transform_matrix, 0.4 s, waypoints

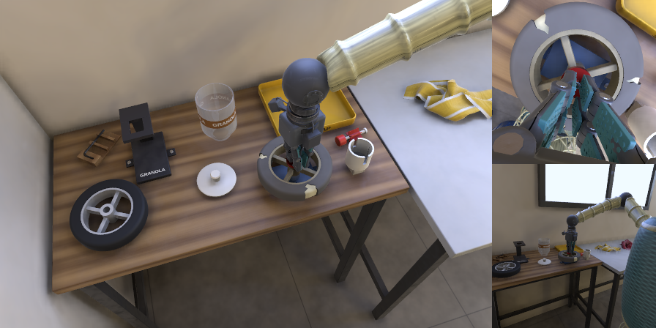R 644 -224 899, 0 1 -100, -30 -95 -1, 8. Camera 349 189 1612, 43 -37 -82, -71 -70 -6
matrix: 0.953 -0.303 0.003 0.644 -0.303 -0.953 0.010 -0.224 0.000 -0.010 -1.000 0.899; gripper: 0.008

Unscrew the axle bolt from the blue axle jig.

matrix: 0.863 0.506 -0.004 0.643 0.506 -0.863 0.005 -0.235 -0.001 -0.006 -1.000 0.899; gripper: 0.000
